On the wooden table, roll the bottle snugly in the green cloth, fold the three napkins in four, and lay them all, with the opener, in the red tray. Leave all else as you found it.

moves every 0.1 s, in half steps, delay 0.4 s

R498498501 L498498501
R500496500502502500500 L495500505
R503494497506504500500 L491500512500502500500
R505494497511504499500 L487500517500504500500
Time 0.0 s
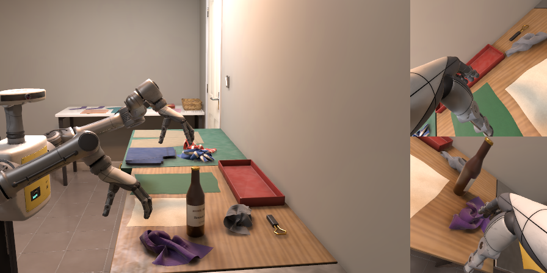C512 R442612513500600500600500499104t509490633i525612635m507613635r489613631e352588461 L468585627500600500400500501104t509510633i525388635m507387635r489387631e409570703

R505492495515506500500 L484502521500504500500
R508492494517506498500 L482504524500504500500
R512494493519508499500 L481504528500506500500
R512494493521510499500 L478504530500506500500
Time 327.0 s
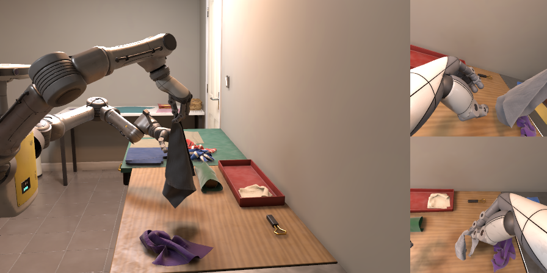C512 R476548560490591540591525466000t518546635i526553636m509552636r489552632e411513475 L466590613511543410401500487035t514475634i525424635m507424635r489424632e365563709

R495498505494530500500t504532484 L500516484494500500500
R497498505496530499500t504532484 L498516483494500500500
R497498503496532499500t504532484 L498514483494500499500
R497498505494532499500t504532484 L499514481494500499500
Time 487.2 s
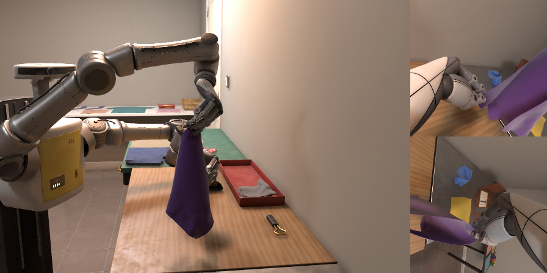C512 R491549513442570458571518432000t518549633i526557637m503548634r488551631e421511520 L497595540485544412402501517000t518455635i526445636m509448636r489448632e468583675

R495500495503498495500t503526487 L500490506506500500500t504468484
R492502492506496491500t503526487 L500488510511502499500t504468484
R490504491507494489500t503526487 L499484512513504497500t504468484
R490504491509494488500t503526487 L499480514517504498500t504468484
R489504493512494486500t503526487e477480469 L501478519519504497500t504468484
R489506493514492485500t503526487 L501476521521504497500t504468484
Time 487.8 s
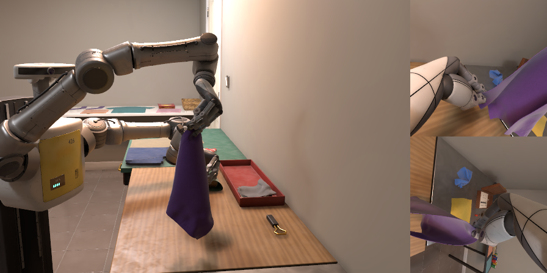C512 R491549512445572458572517433000t518549633i526557637m503548634r488551631e420509519 L498594541485547413402500517000t518455635i526445636m509448636r489448632e467581676

R487508493515492483500t503526487 L500476523521504497500t504468484
R487508495515492483500t503526487 L499474522522504495500t504468484e484424500
R487508495516490485500t503526487 L499474520522506495500t504468484e484430496
R488508499516490485500t503526487 L499474520524506496500t504468484
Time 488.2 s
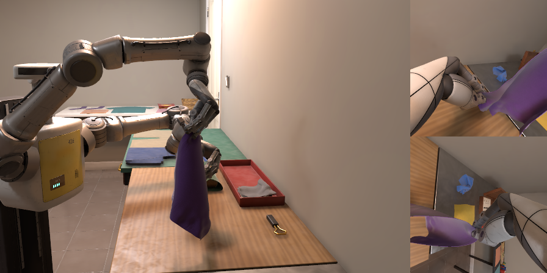C512 R490551511454580461577514438000t518549633i526557636m503548634r488551631e414504512 L498590545483557420402500521000t518455635i526445636m509448636r489448632e466568678

R487510501516490485500t503526487 L499476520524504494500t504468484
R487510503516490485500t503526487 L499476520522504493500t504468484
R485510502516490485500t503526487 L497476520522504495500t504468485
R485510502518490486500t503526487 L498476518522504493500t504468485
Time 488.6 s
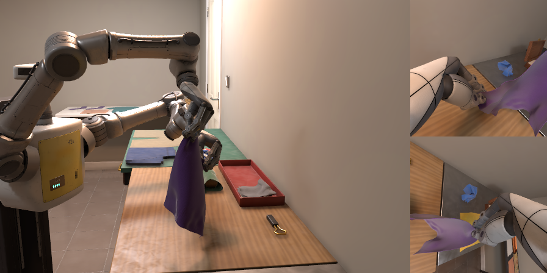C512 R488554510467588467583511445000t518549633i526556636m503548634r488551631e407499502 L499586550482570431403499524000t518455635i526445636m509448636r489448632e462552679

R487512503518490486500t503526487 L498476518522504493500t504468484
R487514503517490488500t503526487 L496476517522506493500t504468484
R486514505517490490500t503526487 L496476517522506493500t504468484
R488514507519490490500t503526487 L494476517522504493500t504468484
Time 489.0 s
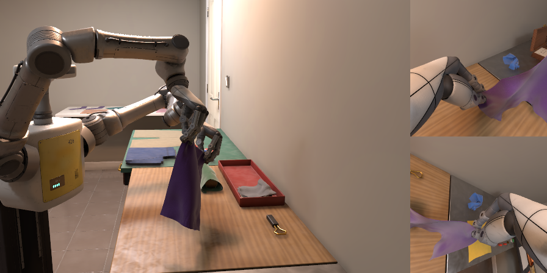C512 R486557512479595476588507453000t518549633i526556636m503548634r488551631e400497492 L499581556483581443404499527000t518455635i526445636m508448635r489448632e459542678

R488516507519490488500t503526487 L493478519520504493500t504468484
R488518507519490488500t503526487e483512463 L494480517520504493500t504468484
R487520509519490490500t503526487 L492478516522504493500t504468484
R487520509516490492500t503527487 L492480516520504493500t504468484
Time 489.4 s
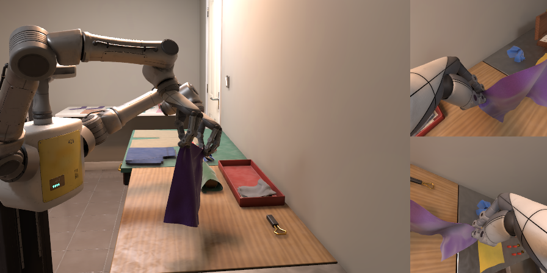C512 R485560514489599487592505461000t518548633i526556636m503548635r488551631e395498482 L499577561486590458405499531000t518455635i526445636m508448635r489448632e457536677

R490518508516490492500t503527487 L493482513518504494500t504468484e495476486
R492518508514492493500t503527486 L495486511516504496500t504468484
R490514508512494495500t503526486 L495488511514504495500t504468484
R492512508511494497500t503526486 L493490511512502495500t504468484
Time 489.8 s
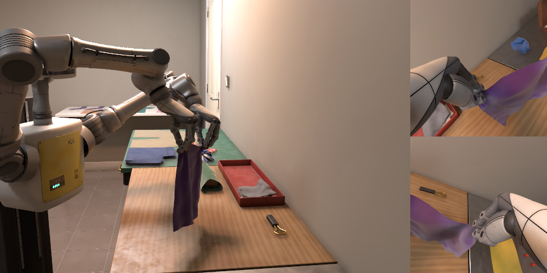C512 R483565516498600500595502468000t518548633i526556636m503549635r488551631e390500474 L498573565490596473406500533000t518455635i526445636m508448635r489448632e455531675

R492510506509494496500t503526486 L494490507509502496500t504468484
R495504503t503527487 L495492503507502498500t504468484
Rt503527487 L498496501t504468484
R498500501502500500500t503527487 Lt504468484
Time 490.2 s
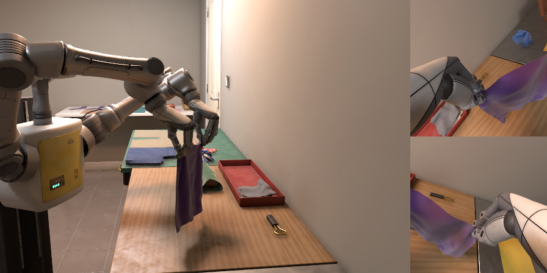C512 R482569519502600510597500474000t518548633i527556636m503549635r488551631e388503468 L498571568493598483407499536000t518455635i526445636m508448635r489448632e454527673

Rt503526486 Lt504468484
Rt503526486 Lt504468484
Rt503526486 Lt504468484
Rt503527486 Lt504468484
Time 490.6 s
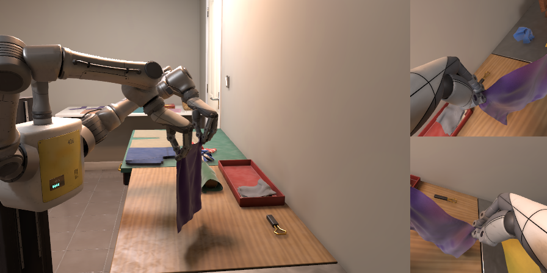C512 R481570519503599513597500476000t518549633i527556636m503549635r488551631e387504465 L497570569495599487407500537000t518455635i526445636m508448635r489448632e453525673

Rt503527487 Lt504468484
Rt503527487 Lt504468484
Rt503527487 Lt504468484
Rt503526486 Lt504468484
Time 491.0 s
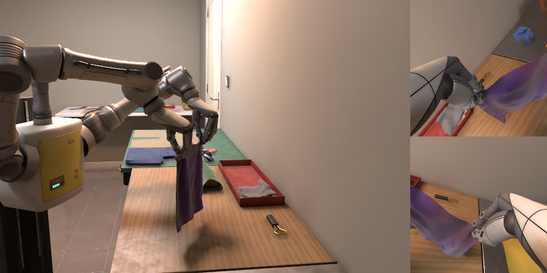C512 R481570520503599513597500476000t518548633i526556636m503549635r488551631e387505465 L497570569495599487407500537000t518455635i526445636m508448635r489448632e453525673

Rt503526486 Lt504468484
Rt503526486 Lt504468484
Rt503527486 Lt504468484
Rt503527487 Lt504468484
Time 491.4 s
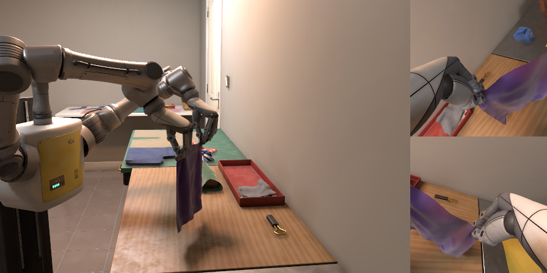C512 R481570520503599513597500476000t518549633i527556636m503549635r488551631e387505465 L497570569495599487407500537000t518455635i526445636m508448635r489448632e453525673

Rt503527487 Lt504468484
Rt503527486 Lt504468484
Rt503526486 Lt504468484
Rt503526486 Lt504468484
Rt503526486 Lt504468484
Rt503527487 Lt504468484
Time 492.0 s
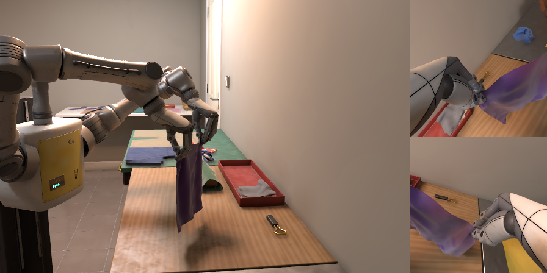C512 R481570520503599513597500476000t518548633i527556636m503549635r488551631e387505465 L497570569495599487407500537000t518455635i526445636m508448635r489448632e453525673

Rt503527487 Lt504468484
Rt503527487 Lt504468484
Rt503526486 Lt504468484
Rt503526486 Lt504468484
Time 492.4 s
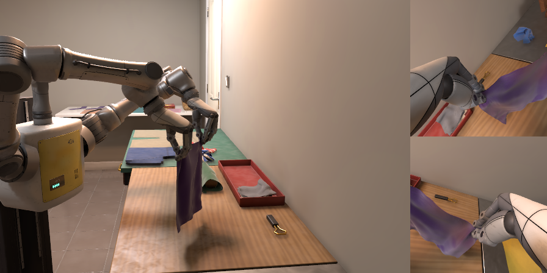C512 R481570520503599513597500476000t518548633i526556636m503549635r488551631e387505465 L497570569495599487407500537000t518455635i526445636m508448635r489448632e453525673

Rt503526486 Lt504468484
Rt503527486 Lt504468484
Rt503527487 Lt504468484
Rt503527487 Lt504468484
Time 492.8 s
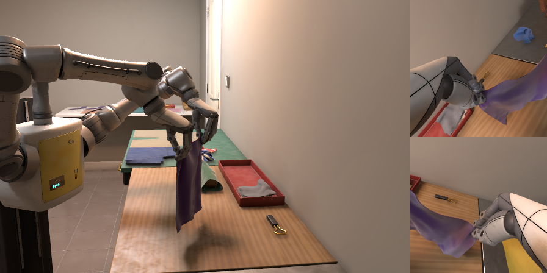C512 R481570520503599513597500476000t518549633i527556636m503549635r488551631e387505465 L497570569495599487407500537000t518455635i526445636m508448635r489448632e453525673

R498500500t503527487 L498500500t504468484
R498506500t503526486 L498506500t504468484
R500514498t503526486 L500516500t504468484
R502522499t503526486 L502522500t504468484
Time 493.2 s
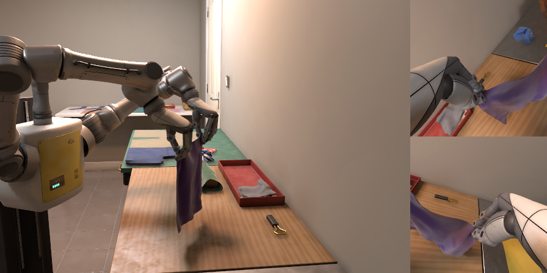C512 R481570520503599513597500476000t518548633i527556636m503549635r488551631e387505465 L497570569495599487407500537000t518455635i526445636m508448635r489448632e453525673

R504526499t503527486 L504526499t504468484
R509530498500498498500t503527487 L507530498t504468484
R512530495t503527487 L509532496t504468484
R514532493t503527486 L516532496t504468484
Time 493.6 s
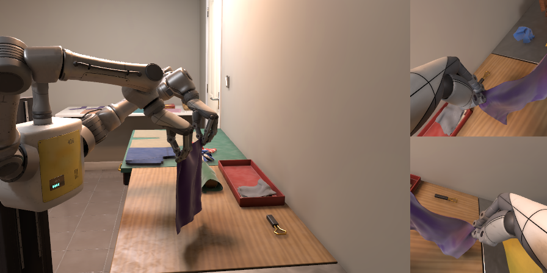C512 R481572519503599513597500476000t518548633i527556636m503549635r488551631e388505465 L497571569495599487407500537000t518455635i526445636m508448635r489448632e454526673

R520530493t503526486 L520530495t504468484
R525528492t503526486e527514509 L525528492t504468484
R529526491t503526486 L529526491t504468484
R529524491t503527487 L530524489t504468484e516512484
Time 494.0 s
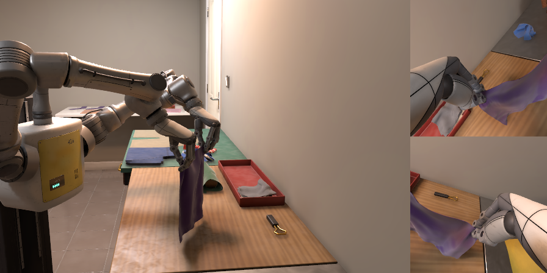C512 R484578519503599513597500477000t518548633i527556636m503549635r488551631e391507464 L499578569494599487407500537000t518455635i526445636m508448635r489448632e456529672

R532522489t503527487 L532522489t504468484e515510481
R532520489t503527487 L532522489t504468484
R532520489t503526486 L532520489t504468484
R533518490t503526486 L533518490t504468484
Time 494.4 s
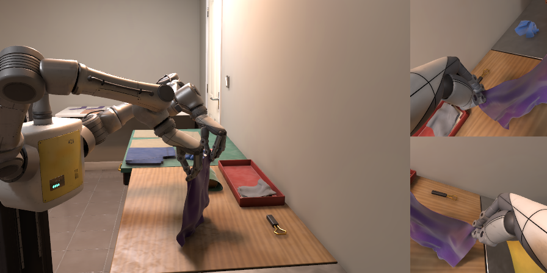C512 R490585517503599513597500477000t518548633i526556636m503549635r488551631e396510465 L505585567494599487407499537000t518455635i526445636m508448635r489448632e459533670

R533518490t503526486 L533518490t504468484
R533516490t503527486 L533516490t504468484
R534514488t503527487 L536512488t504468484
R534510488t503527487 L536512488t504468484
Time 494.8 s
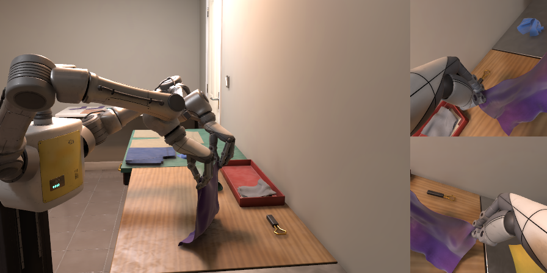C512 R497590514503599513597500477000t518549633i527556636m503549635r488551631e401515466 L513590564494599488407499537000t518455635i526445636m508448635r489448632e463535666

R536508488t503527486 L536510488t504468484e515510475
R536508488t503526486 L534506488t504468484e513508472
R534506488t503526486 L534504488499500498500t504468484e513510472
R532506489t503526486 L532504489t504468484
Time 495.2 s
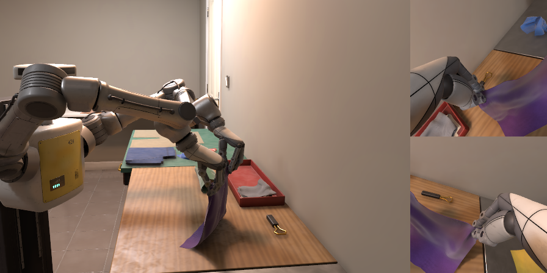C512 R505594512503599513597500477000t518548633i527556636m503549635r488551631e407520466 L521594562494599487407499537000t518455635i526445636m508448635r489448632e466539661

R529502491t503527487 L531502491t504468484
R525502492t503527487 L525502492t504468484
R520500493t503527487 L520500493t504468484
R516500496t503526486 L516498494t504468484
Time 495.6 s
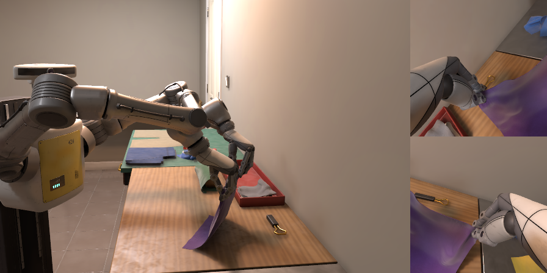C512 R514596509503599513597500477000t518548633i527556636m503549635r488551631e412525468 L529596559494599487407499537000t518455635i526445636m508448635r489448632e468540656

R511498497t503526486 L512498495t504468484
R505498497t503526486 Lt504468484
R500498500t503527486 Lt504468484
Rt503527487 Lt504468484
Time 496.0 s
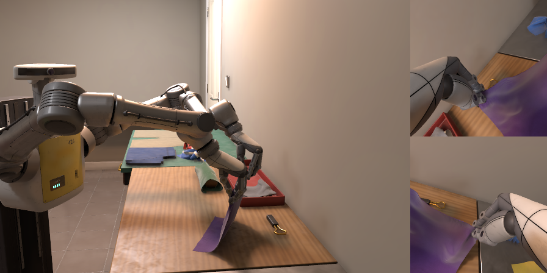C512 R520597507503599513597500477000t518549633i527556636m503549635r488551631e416529469 L536597557494599487407500537000t518455635i526445636m508448635r489448632e470542652

Rt503527487 Lt504468484
Rt503527486 Lt504468484
Rt503526486 Lt504468484
R498498501t503526486 Lt504468484
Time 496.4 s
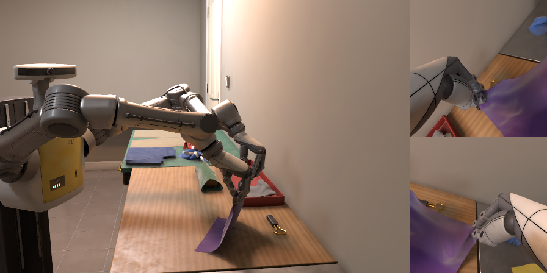C512 R522597506503599514597500477000t518548633i527556636m503549635r488551631e417531469 L538597556495599487407500537000t518455635i526445636m508448635r489448632e471543651

Rt503526486 Lt504468484
R498496501t503527487 Lt504468484
Rt503527487 Lt504468484
Rt503527487 Lt504468484
Rt503526486 Lt504468484
R498504500t503526486 L500504500t504468484
R500512498t503526486 L502512499t504468484
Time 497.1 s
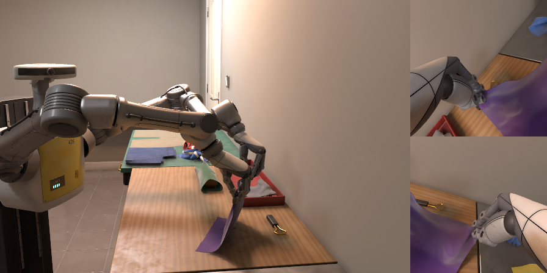C512 R522597507503599513597500476000t518548633i526556636m503549635r488551631e417530469 L538597556495599487407500537000t518455635i526445636m508448635r489448632e471543651

R505522497t503527486e513514507 L505520497t504468484
R505526495t503527487 L505526495t504468484
R503528495t503527487 L505530495t504468484
R503532495t503527486 L503532497t504468484
R501534496t503526486 L503532497t504468484
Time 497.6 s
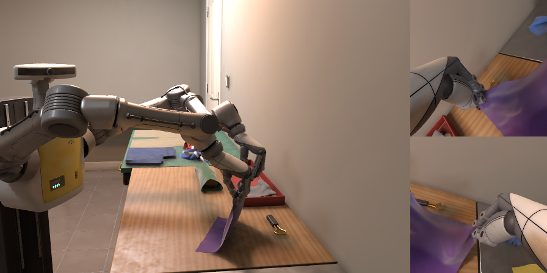C512 R522598507503599513597500477000t518548633i526556636m503549635r488551631e417531469 L538599556495599487407500537000t518455635i526445636m508448635r489448632e471543651

R499534498t503526486 L500534498t504468484e509518488
R498530500t503526486 L498530500500502498500t504468484e506514491
R496526501499500498500t503527487 L494526500501502496500t504468484
R489524501498502491500t503527487 L491524504498500493500t504468484
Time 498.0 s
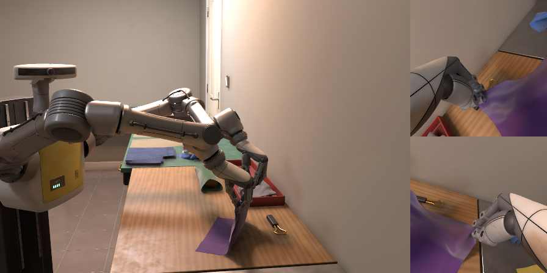C512 R524605506503599514597500477000t518549633i527556636m503549635r488551631e419534470 L540605555495599487407500537000t518455635i526445636m508448635r489448632e473547649

R484520504497500487500t503527487 L486520507495500488500t504468484
R480516505496500484500t503527486 L480518507494500484500t504468484
R476516506496500483500t503527486 L476518506494500482500t504468484
R475518508496500483500t503527486 L476518506494500484500t504468484
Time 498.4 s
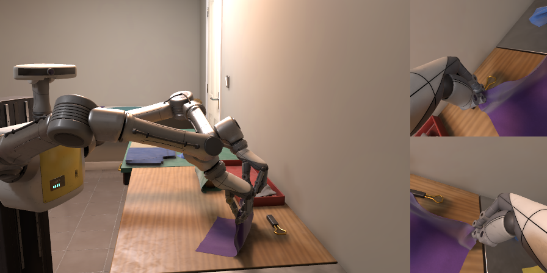C512 R524613505504599513597499476000t518548633i526556636m503549635r488551631e421537470 L540612555496599487407501538000t518455635i526445636m508448635r489448632e474550649

R473518508496500484500t503527486 L475518508493500486500t504468484e499526522
R471516507497500487500t503527486e500494506 L473518508495500486500t504468484
R471516507497500487500t503527486e500512485 L471514507495500486500t504468484
R470516505497502487500t503527486 L469516507495500486500t504468484
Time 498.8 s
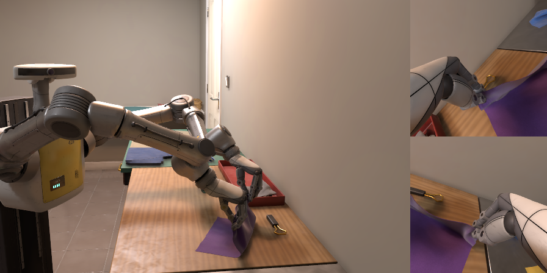C512 R521617506515598511596487476000t518548633i527556636m503549635r488551631e419531472 L537617556507598483408513537000t518455635i526445636m508448635r489448632e473555656

R469516507495500486500t503527486 L469516509495500486500t504468484
R469516509496500484500t503527486 L471518509495500488500t504468484
R469518509496500484500t503527486 L471518509493502488500t504468484
R469520509496500484500t503527486 L469520507494502484500t504468484
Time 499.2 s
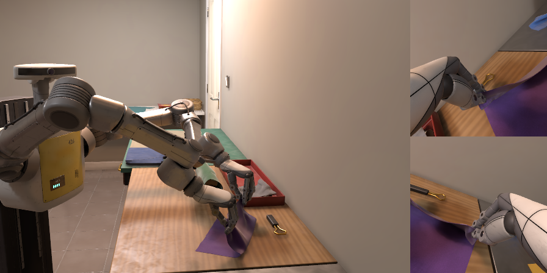C512 R516621508526596508594476477000t518548633i526556636m503549635r488551631e418527473 L532621558517596479410524536000t518455635i526445636m508448635r489448632e472561662

R469520509496500483500t503527486 L469520509494500482500t504468484
R471520507498500483500t503527486 L471520509493500486500t504468484
R473520508497500487500t503527486 L471520507495500488500t504468484
R476522506498500491500t503527486 L476520506t504467484
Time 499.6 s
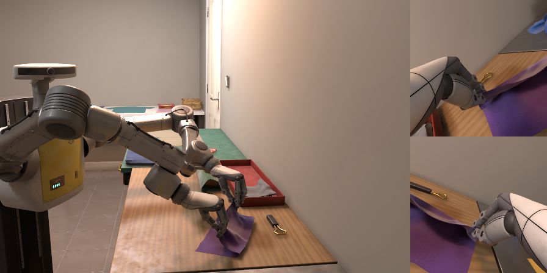C512 R510625510537593505591465478000t518548633i526556636m503549635r488551631e417532468 L526625560527593475413534535000t518455635i525445636m508449635r489448632e471569667

R478522507t503527486 L480522505499500498500t504467484e500514500
R483520504t503527486 L483520504t504467484e500512498
R484518504t503527486 L484518504t504467484
R487516503t503527486 L489516503t504467484
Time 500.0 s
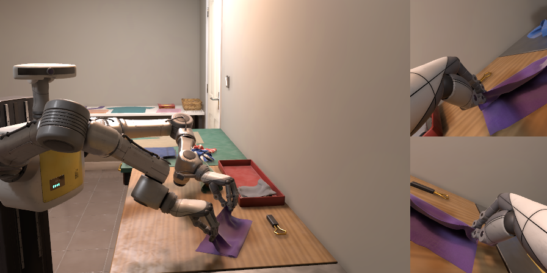C512 R504629511547588503587455479000t518548633i526556636m503548635r488551631e418539464 L520629562537588470417546533000t517456635i525446636m508449635r489448632e470578672

R489514501t503527486 L491514502t504467484
R492510500t503527486 L494508500t504467484
Rt503527486 Lt504467484
Rt503527486 Lt504467484
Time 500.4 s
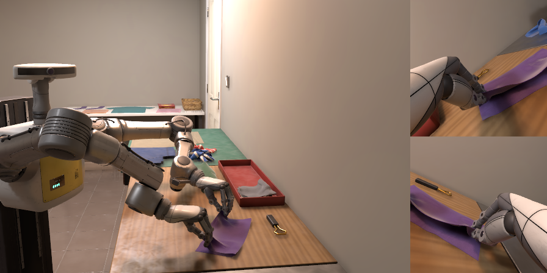C512 R501634513548587503586453479000t518548633i526556636m503548635r488551631e419543463 L517634563538587470418547533000t517456635i525446636m508449635r489448632e469581673

Rt503527486 L498498500t504467484
Rt503527486 Lt504467484
Rt503527486 Lt504467484
Rt503526487i494479491m502494496 Lt504468485i494519491
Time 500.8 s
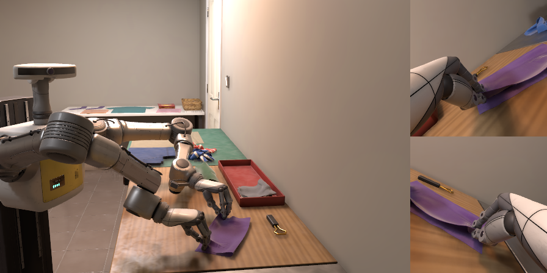C512 R499636513548588503586453479000t518548633i526556636m503548635r488551631e419545462 L516636563538588470418547533000t517456635i525446636m508449635r489448632e469583673

Rt501515492i496488495m503500498r500504500 L496498501t502479491i497511495m498502498r500495500
R496496501500500500500t499496499i499503499m503512500r500514501 L494496500t499499497i499495499m499492500r500490500
R496496501500500502500t497484501i501512499m502518501r500516500 L494496500502500500500t498512500i499484501m499482502r500485501
R494496500t497482502i499513500m501514502 L494496499t498515500i500485500m499483501r500490500
R494496500501500502500t498486501i499511499m500512501r500507500e500492506 L492496498501500502500i499489500m499489500r500492499
R494494500501500504500t499496500i499503499m500506500 L492496500503500505500t499504500i499497499m500497499
R494494500500500506500m500503500 L493496502503500505500r500497500
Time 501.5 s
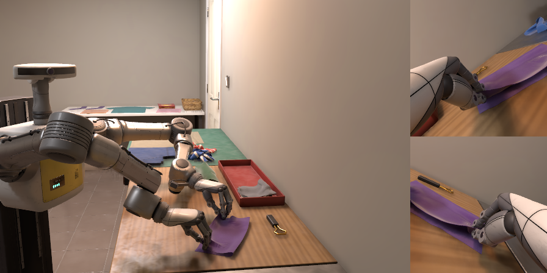C512 R499636513548588503586453479000t518548632i526559637m506552634r488556631e419545462 L515636563538588470418547533000t518455634i526444636m507447634r489443632e469583673

R492496500502500507500t500501500i500499500 L493494502503500505500i500501500m500501500
R491498502502500507500 L491496502502500507500
R491498502502500509500 L490496500504500509500
R489498501503500511500 L489498501505500512500
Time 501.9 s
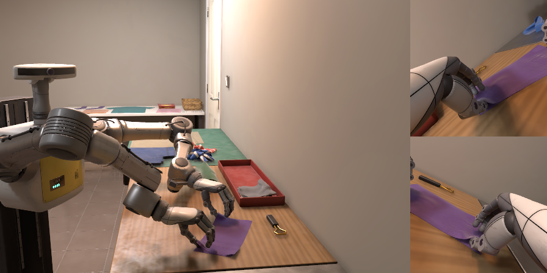C512 R498635513546589503587455479023t515531634i525570635m506570635r488569632e419543463 L514636563536589471417544534023t515469634i525430635m506430635r489431631e469582673

R489498501503500513500 L489498503505500512500
R487498503502500515500 L487498503505500514500
R486500505502500515500 L487500503505500514500
R487498503503500513500 L487498503505500514500e502474490
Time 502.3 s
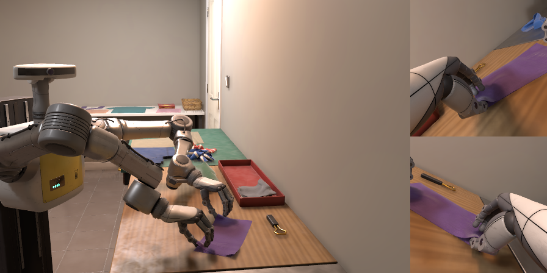C512 R497635514541591504589461478022t515531634i525569635m507570635r488570632e418540464 L512635564531591473415539534022t515469634i525430635m506431635r489430631e469579673

R487498503503500513500 L485498502505500514500
R484498504503500513500 L484496504505500512500
R482498506503500513500 L483498504505500512500
R483498504503500511500 L483498504504500509500
